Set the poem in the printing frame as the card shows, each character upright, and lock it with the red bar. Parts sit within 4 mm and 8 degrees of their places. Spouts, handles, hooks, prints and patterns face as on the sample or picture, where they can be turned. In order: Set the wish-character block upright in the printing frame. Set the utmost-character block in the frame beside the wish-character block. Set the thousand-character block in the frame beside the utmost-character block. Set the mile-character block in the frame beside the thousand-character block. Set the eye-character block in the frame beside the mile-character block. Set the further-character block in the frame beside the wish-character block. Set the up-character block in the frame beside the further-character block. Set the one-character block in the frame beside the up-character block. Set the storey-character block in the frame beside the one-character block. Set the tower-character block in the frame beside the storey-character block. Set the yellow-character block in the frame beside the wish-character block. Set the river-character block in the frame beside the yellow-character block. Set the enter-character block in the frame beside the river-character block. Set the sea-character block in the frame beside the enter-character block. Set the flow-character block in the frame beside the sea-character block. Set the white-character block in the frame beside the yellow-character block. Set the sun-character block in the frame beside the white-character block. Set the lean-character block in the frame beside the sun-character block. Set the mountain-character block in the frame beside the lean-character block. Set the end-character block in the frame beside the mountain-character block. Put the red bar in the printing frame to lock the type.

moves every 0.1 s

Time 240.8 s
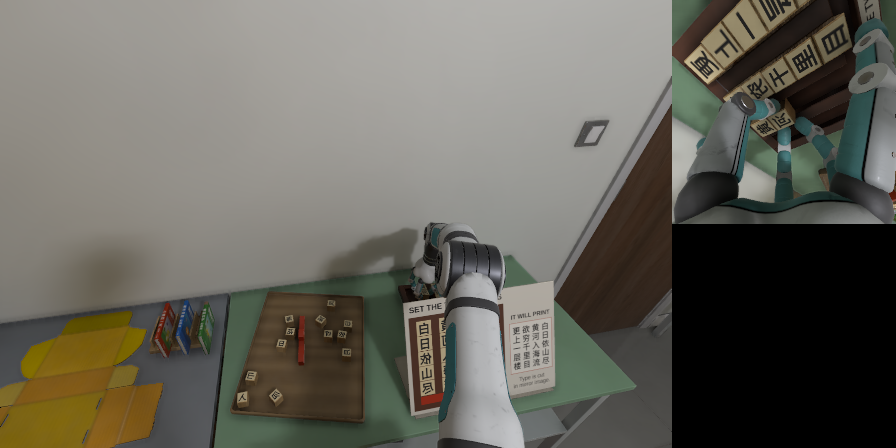C536 R576712438500600500401500484027t500478647i602467638m513518646r488517647l395466636e557601350

R500501499
hold
Rm500498500r501498498
R500500499
hold
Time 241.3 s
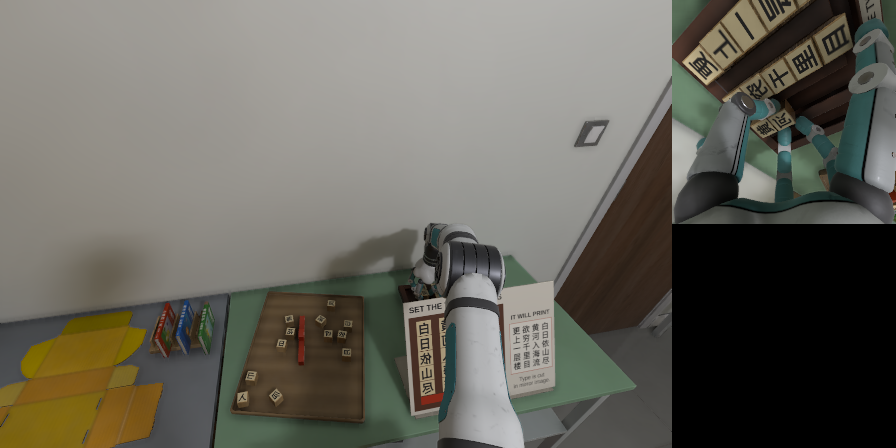C536 R576712438500600500401500484027t500479647i602467638m514518647r489517646l395466636e557601350

hold
Rt500502499m499499499l499500499
R500498499t500501500m500499500r500499500l499500500
Rt500499500m500501500r500501500
Rm501501500
Rt500499500r499501500l499500500
R499497499t500499500m501501500r499501500
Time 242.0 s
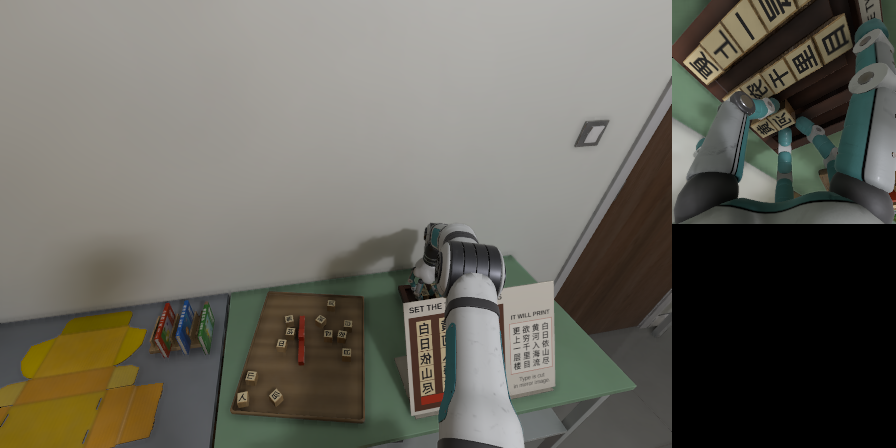C536 R576712438500600500401500484029t500477647i602467638m514519647r488518646l395466636e557601350

R499492499t500498500m501501500l501500501
R499487498t500499500l501500501
R495482495t500496500i502499499m502503500r497503500l498499498
R489478492i506498495l495498495
R478477486i508497494r497503501l493498494
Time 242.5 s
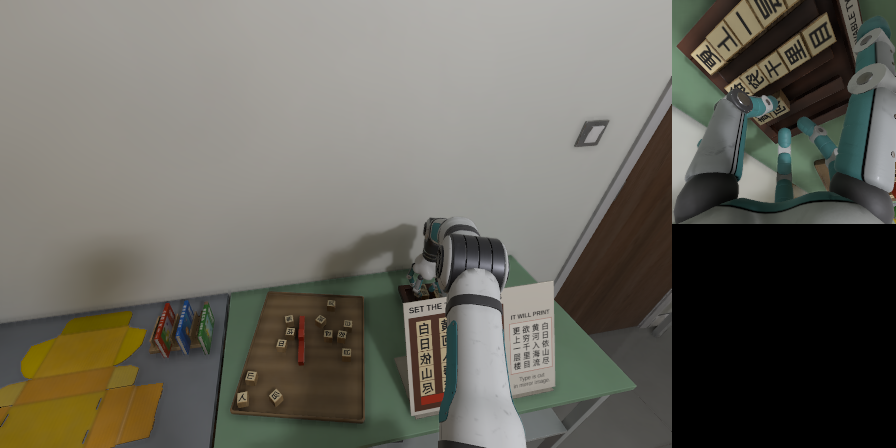C536 R573705436500600500401500484036t500473647i604466636m516521647r486521646l396466637e556595347

R468479480i507498494l492498493
R457484472500499500500i505498496m500501500l493498494
R449489467i502499498r499501500l494498494
R444494465i504499496l496499496
R442497464i502499498l497499497
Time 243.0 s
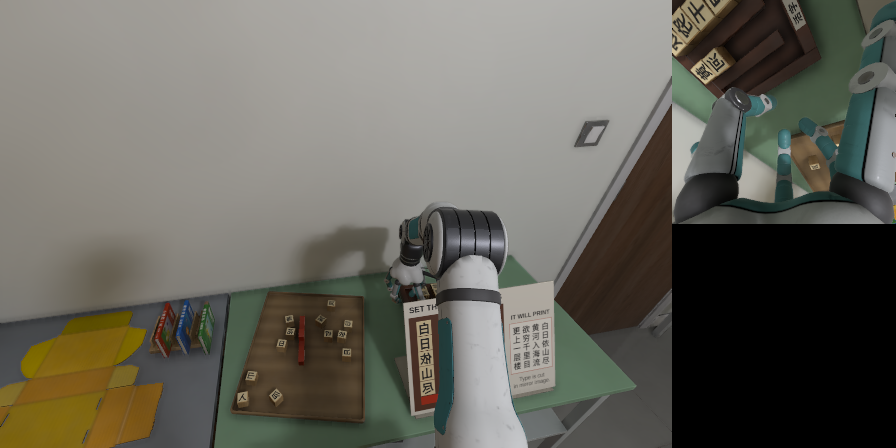C536 R550698422500600501401501484039t500472647i611464630m517522647r484522647l390464632e544576339

R442499463499499501500l496499496
R442499463i502499498l496499496
R443499463i501500499
R443499463500499500500l497499497
R443500464
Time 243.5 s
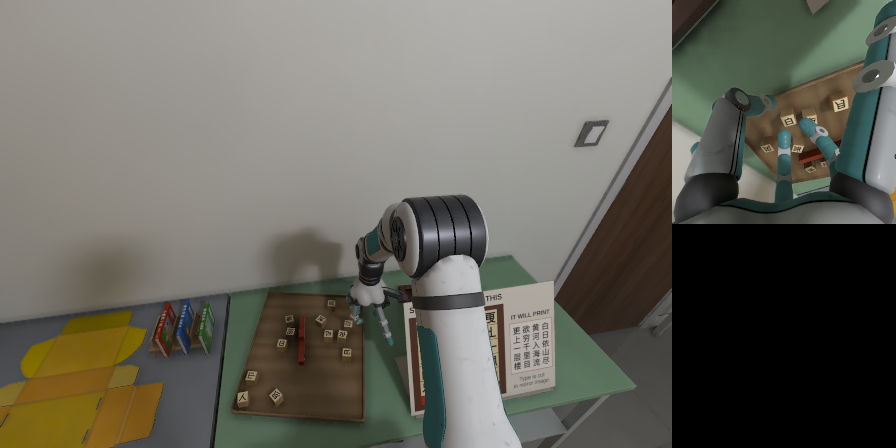C536 R522698404500600500402500483040t500472647i612463630m517522647r484523647l390464632e530565329

R442500464
R443499464l497499497
R443499463499499501500
R443499463l497499497
R443499464
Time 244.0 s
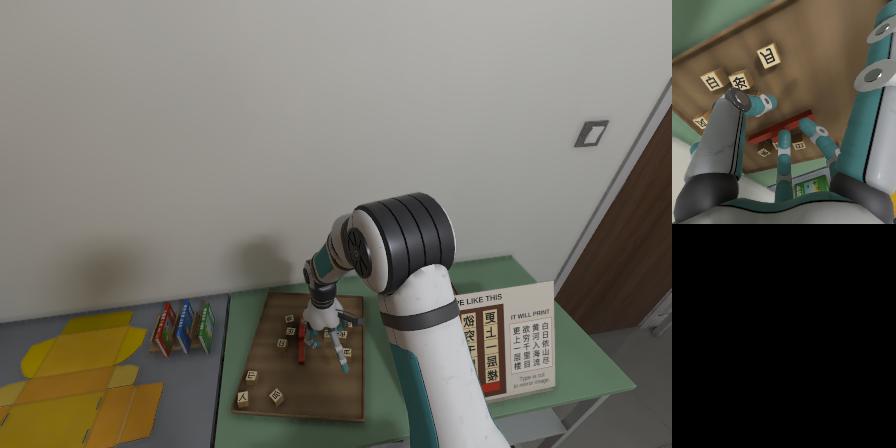C536 R488698383501600500402501481040t500472647i612463629m517522647r484523647l389464631e516561320

R443499464500499501500
R443499464
R443500463
R444502464
R448506467499499501500
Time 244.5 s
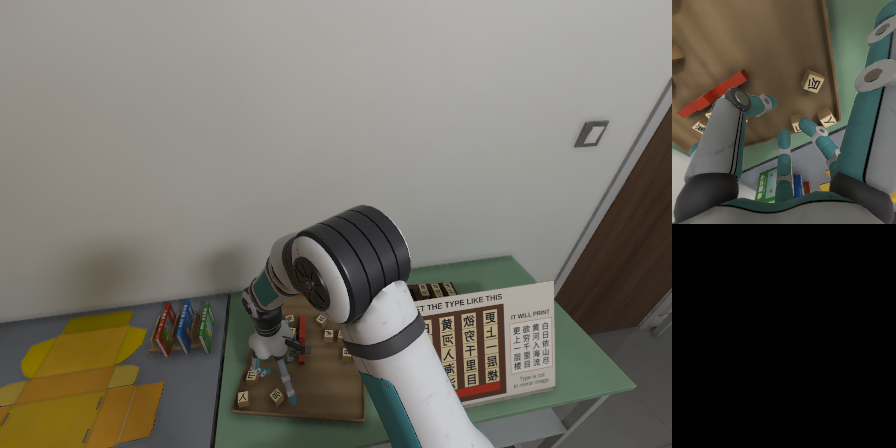C536 R461699366501600501402501480040t500472647i612463629m517522647r484523647l389464631e503561311

R454509471
R465514477
R475516483
R486515490
R494512495
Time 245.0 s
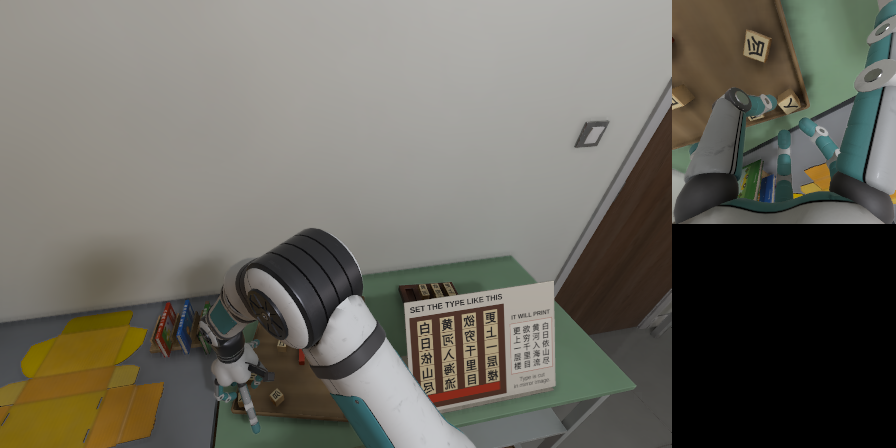C536 R440706353500600500402500480040t500472647i612463629m517522647r484523647l389464631e492567309

R499507498
R501503499
R501500500
hold
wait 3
R502499500
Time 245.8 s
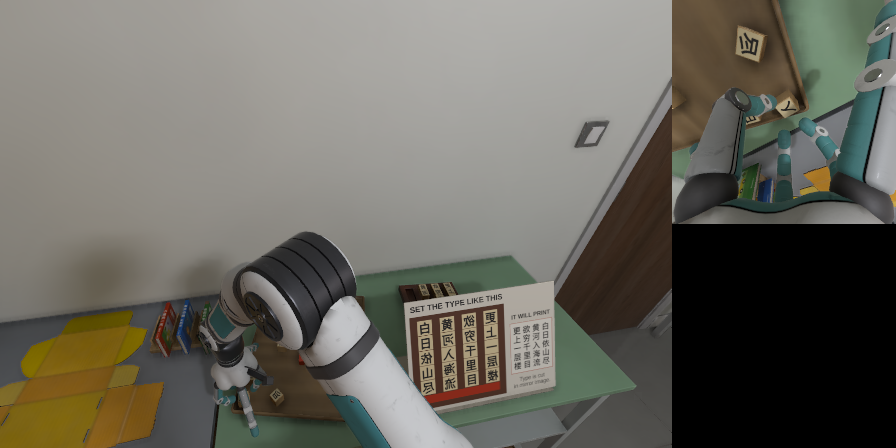C536 R440709353500600500402500480040t500472647i612463629m517522647r484523647l389464631e491568310

hold
hold
hold
R500501498
R500504496
R500508495
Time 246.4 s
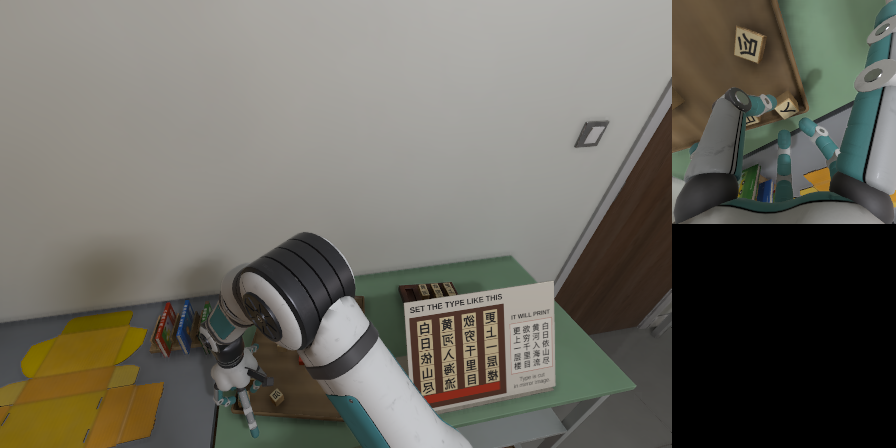C536 R439710353500600500402500480040t500472647i612463629m517522647r484523647l389464631e490569310

R500510496
R500510498
R501508499t500502500m498498500r501498500l499499498
R501505500t500506500m497496500r503496500
R501502500m497496500
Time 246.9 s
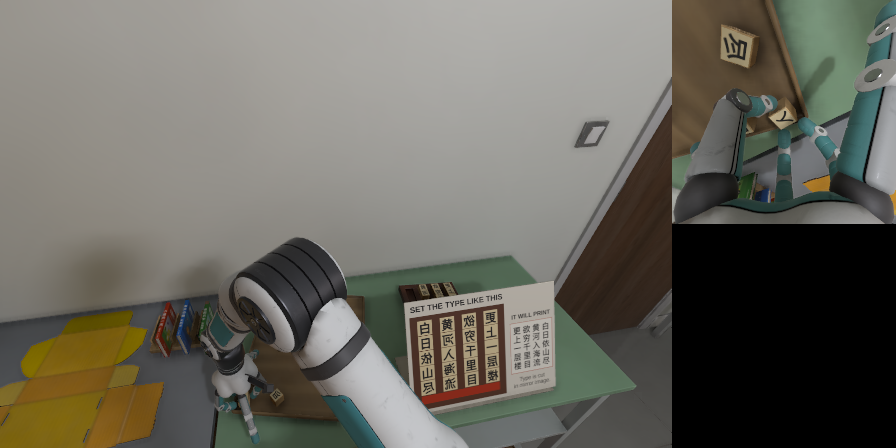C536 R439715352500600500402500480036t500475647i612463629m515521647r485521647l390464632e488572311

Rt500505500m497495500r503496500l497499497
Rt500502499m499498499r501499499
Ri498501501m499499499r500499499l497499497
Ri498501502l498500498
Ri498501502r500499500
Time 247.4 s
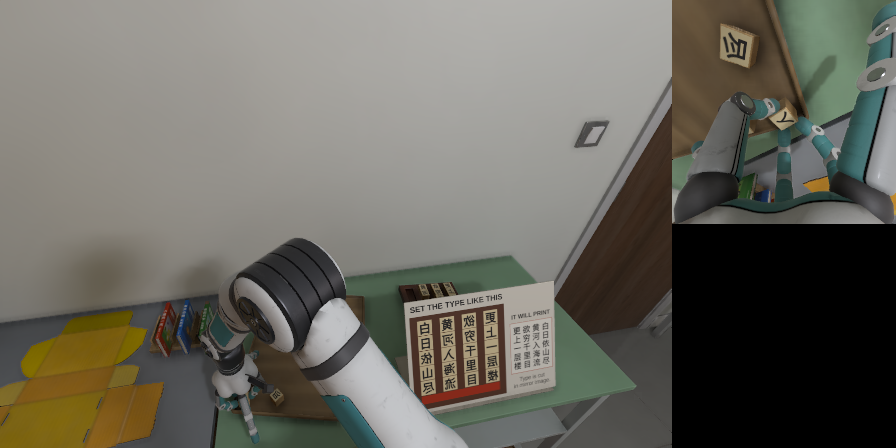C536 R439715352500600500402500480029t500478646i611464630m513518646r487519646l391464632e488572312

hold
hold
Rt500503499i498501502m499498499r501498499l498499498
Ri496501503l499499499
R501497499i496501504
R501493499t500503499i496501503r501498499l500500499
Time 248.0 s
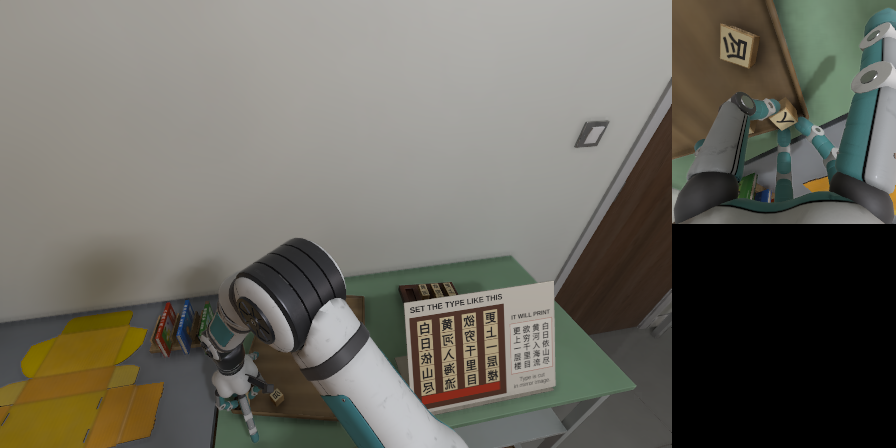C536 R439715352500600500402500480028t500479646i607465634m513518646r487518646l393465635e488572311

R501488499i496501503m499498499
R501484499i498501502
R501481500i497501502l498500498
R501482499i499500501
R501486499i501500499
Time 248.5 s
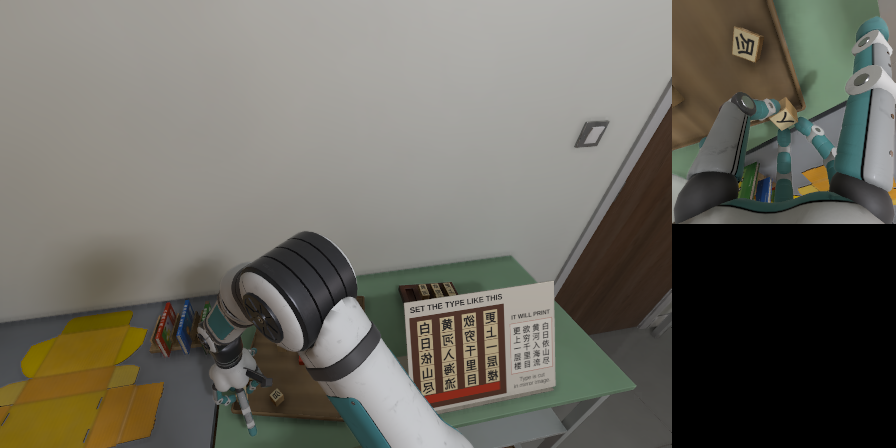C536 R439707352500600500402500480028t500479646i603467638m513518646r487518646l398467638e491567309

R501491499i500500499
Ri501499499
Ri498500501
hold
hold
R503497500
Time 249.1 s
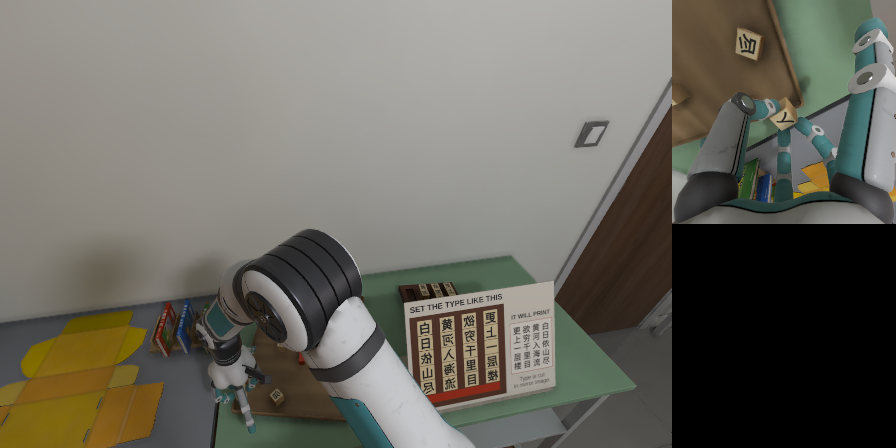C536 R439705352500600500402500480028t500479646i602467638m513518646r487518646l398467638e492566308

R506495502
R513490506
R522486511
R534483518501501500500
R544484524
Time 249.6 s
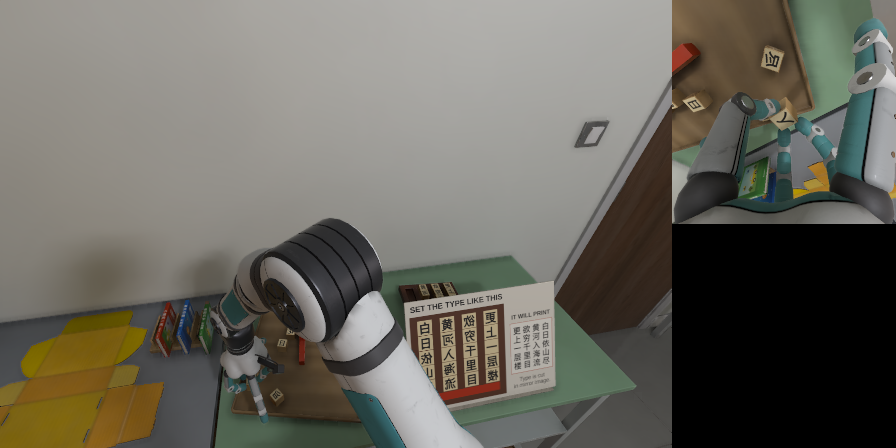C536 R448700357500600500402500480028t500479646i602467638m513518646r487518646l398467638e498562309

R552488529500501500500
R557494532500502500500
R559497533
R559498533500502499500
R560499532
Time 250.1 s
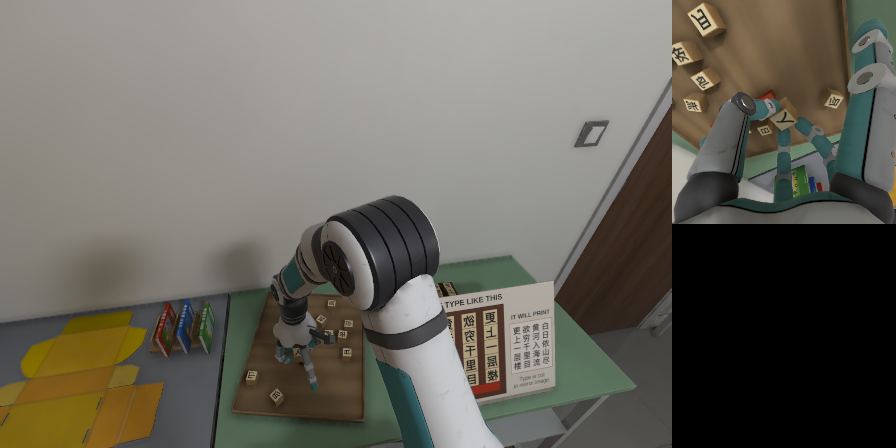C536 R474697372499600500402499482028t500479646i602467638m513518646r487518646l398467638e513558315

R560500532501501499500
R560499533501501500500
R560499533501502500500
R560499533
R559499533500502499500
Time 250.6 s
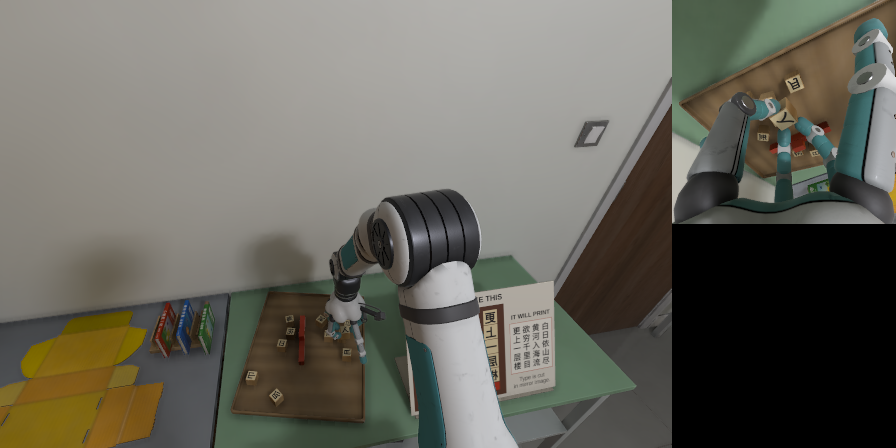C536 R509697392499600500401499485028t500479646i602467638m513518646r487518646l398467638e526560323

R559499533
R560499533
R560499532501501499500
R559499532501502499500
R559499533m500498500r502499500
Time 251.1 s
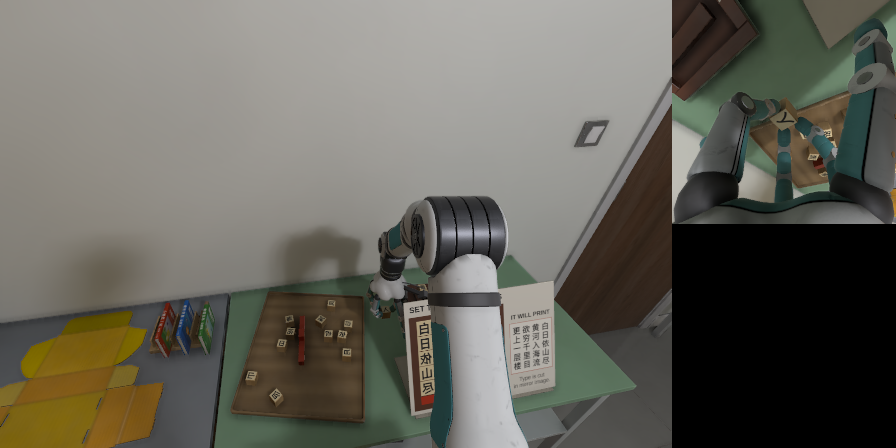C536 R540697410500600500401500488028t500479646i602467638m513518646r487518646l398467638e540568332

R559499533500502500500
R558501532
R555503530501502499500m499497499r501497499
R547506525
R538509520
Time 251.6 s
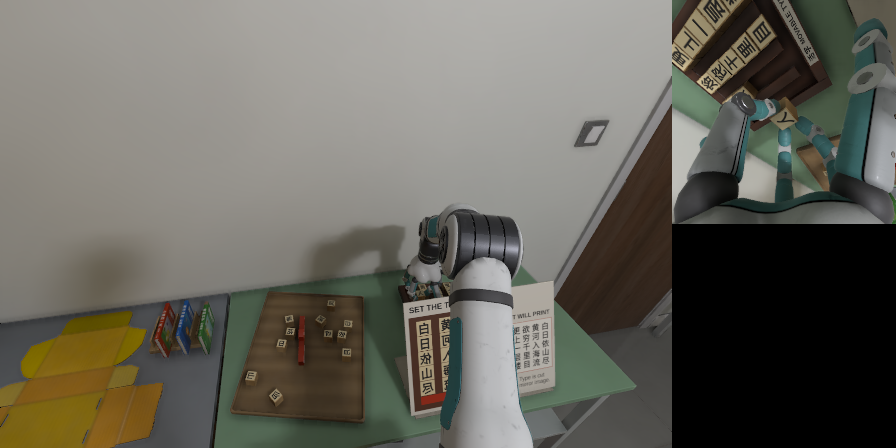C536 R569698426500600500400500491028t500479646i602467638m514518647r488519647l398467638e553581341

R525513514
R515515508
R507515503500501500500
R502513501
R500511499
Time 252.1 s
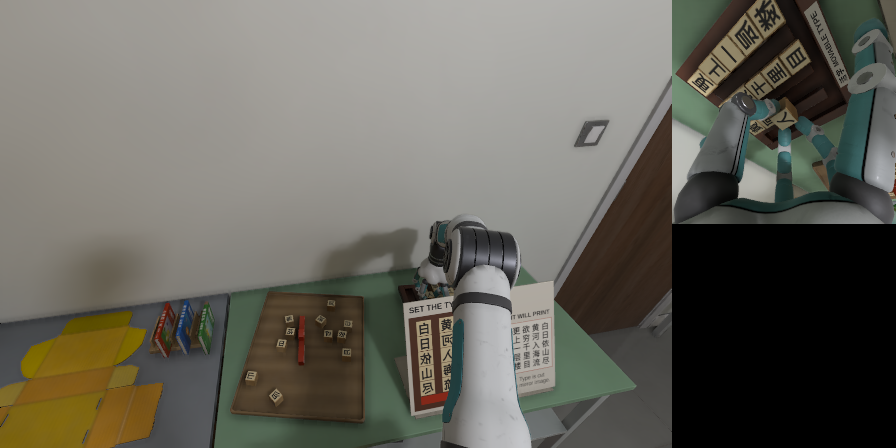C536 R577706431500600499400500492028t500479646i602467638m514518647r488519647l398467638e557591345

R499508499
R500504499
hold
R500499499
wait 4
R499499499
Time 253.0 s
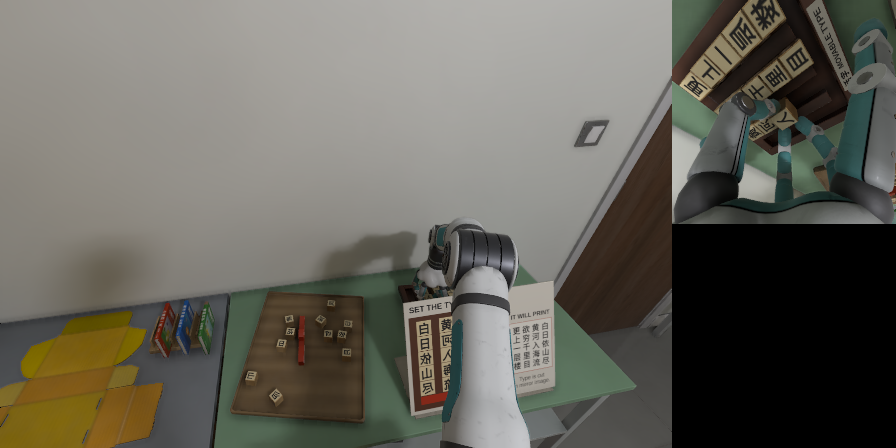C536 R577709431500600500400500492028t500479646i602467638m514518647r488519647l398467638e558592346

hold
R499499499t500503499m498498499r500497499
hold
hold
hold
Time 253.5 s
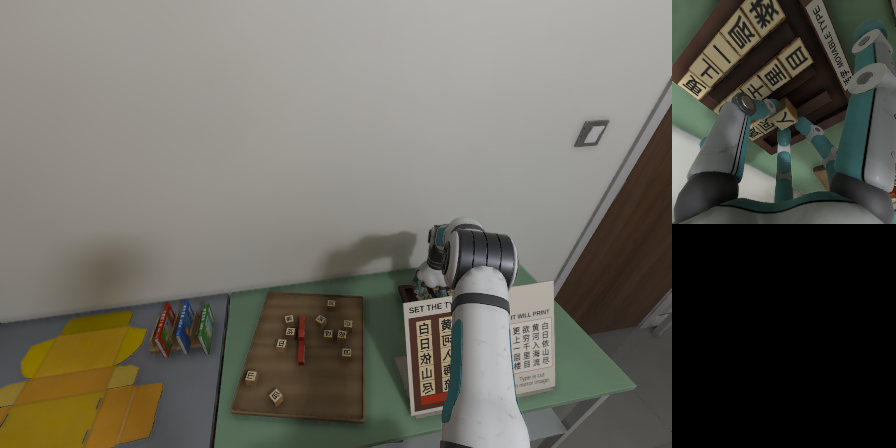C536 R577709431500600500400500492028t500479647i602467638m513518647r487518647l398467638e557592346

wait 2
R500500499
R499501499501501500500
R499502499
R500503499
R500505499
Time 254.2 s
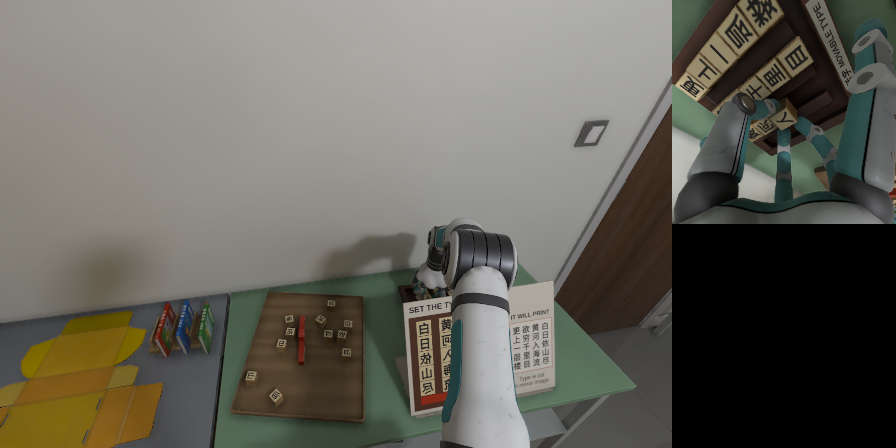C536 R577710431500600501400500492027t500479647i602467638m513518647r487518647l398467638e557593346

R500505500
R500503501
R500502502
hold
R499499500
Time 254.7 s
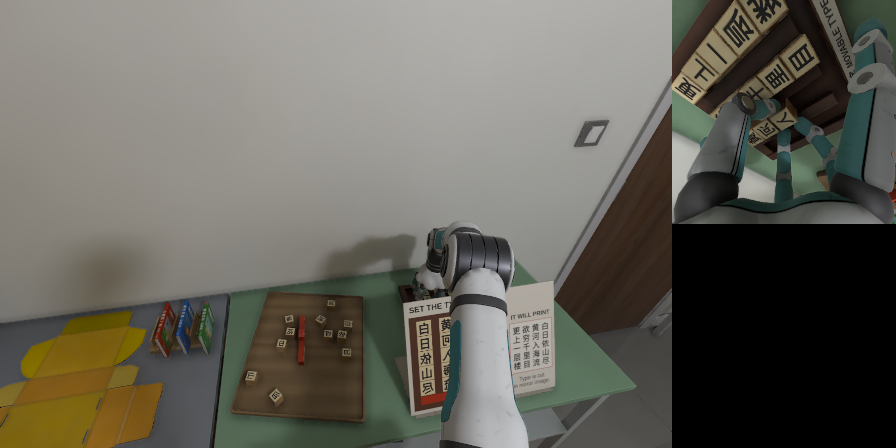C536 R577712432500600500400500492027t500479647i602467638m513518647r487518647l398467638e558595347

hold
R500499500
hold
hold
hold
Rt500502499m500499499r501499499l498499498
